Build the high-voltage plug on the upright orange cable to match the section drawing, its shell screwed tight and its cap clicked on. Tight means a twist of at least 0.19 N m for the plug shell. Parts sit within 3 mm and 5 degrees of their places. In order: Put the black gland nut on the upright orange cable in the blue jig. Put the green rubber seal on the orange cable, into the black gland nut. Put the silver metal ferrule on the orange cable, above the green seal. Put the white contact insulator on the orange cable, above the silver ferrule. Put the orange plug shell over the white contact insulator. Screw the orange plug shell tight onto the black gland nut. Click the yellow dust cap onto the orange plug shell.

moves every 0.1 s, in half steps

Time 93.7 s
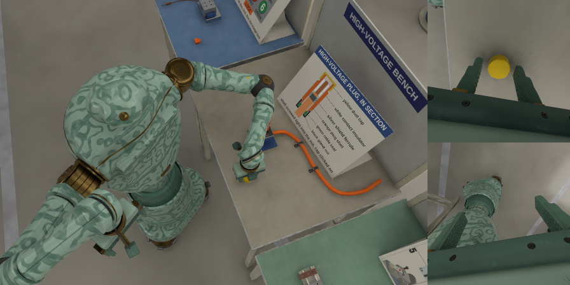C564 R437714289500600500442500419110e378691260 L520804359499600500595500531050e534751430

hold
hold
L500500500500500500460
L501500502500500500460
L500500500500500500460
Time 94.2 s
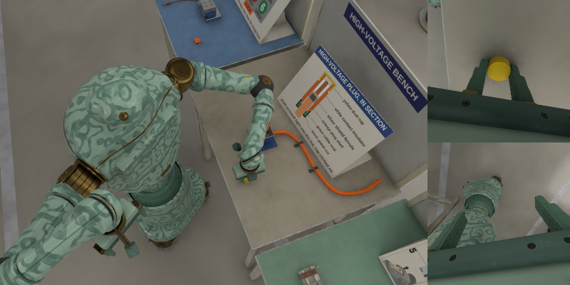C564 R437714289500600500442500419110e378691260 L520804359500600500595500531033e534751431

L500500500500500500490
L500500500500500500490
L499500503500500500490
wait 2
L500498500
hold
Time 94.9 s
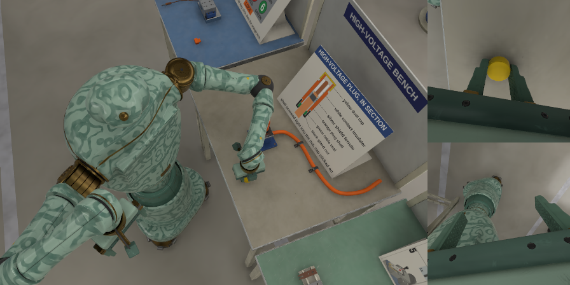C564 R437714289500600500442500419110e378691260 L520804359499600500595501531033e534751431

hold
hold
L498482501
L500460504
L506434515
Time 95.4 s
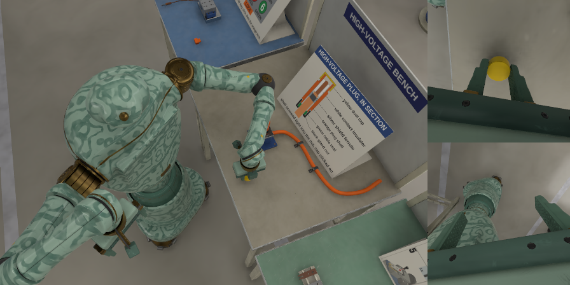C564 R437714289500600500442500419110e378691260 L520799359500600500595500531033e535749431

L510418528
L515414544500500500500
L520416555
L524420564
L527424571
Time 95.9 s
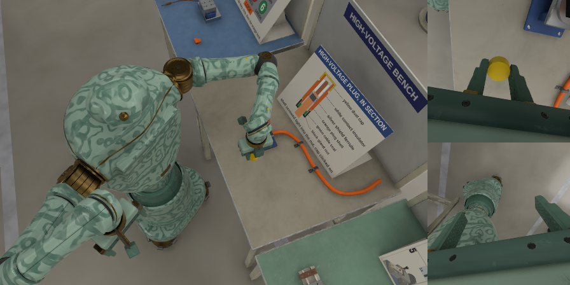C564 R437714289500600500442500419110e378691260 L525777373500600499595500531033e536734443

L529432575
L529436577
L532442582
L533448586
L531462580
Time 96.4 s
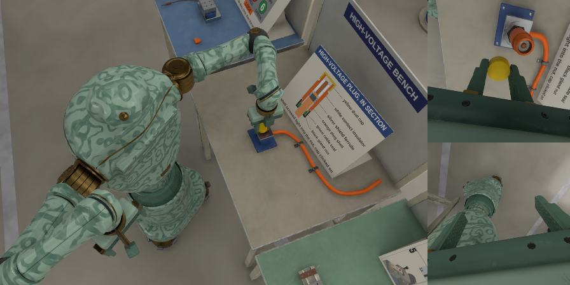C564 R437714289500600500442500419110e378691260 L534761394500600499595500531033e529725463

L526476569
L519496548
L513510529
L506510515
hold
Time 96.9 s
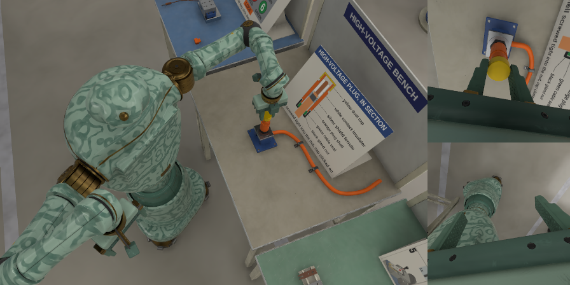C564 R437714289500600500442500419110e378691260 L538761403500600500595500531033e523725472

hold
hold
hold
L498508501
L497516499
L497520499
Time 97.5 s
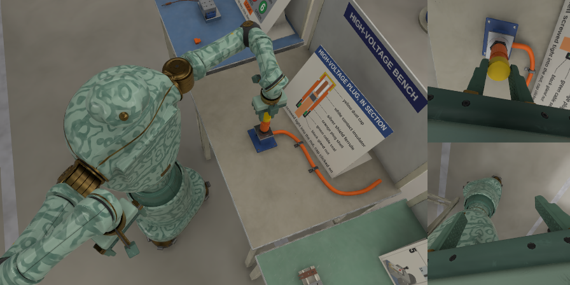C564 R437714289500600500442500419110e378691260 L537764403500600500595500531033e523726472

L498520501
L500520500
L500520500
L498518501
L499516503
